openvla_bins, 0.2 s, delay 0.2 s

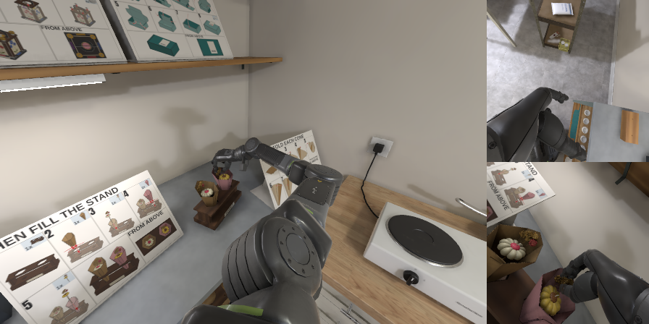R -114 38 849, -33 64 69, -91 -41 -5, 5, tips 15 35 125, 24 55 126, 6 55 125, -10 41 61, -22 41 55. L -467 491 -168, -35 22 91, 21 -93 30, 96, tips 15 12 123, 23 -104 125, 7 -106 126, -10 -41 66, -21 -39 60. Base. Head -76 31. Camera 653, 0 -85 -52

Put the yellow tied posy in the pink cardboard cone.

128 128 128 128 128 128 30 128 126 128 128 130 128 128 129 128 128 128 128 128 128 128 128 128 128 128 128 128 255 128 128 128 128 128 128 128 128 128 128 128 128 128 128 128 128 128 128 128 128
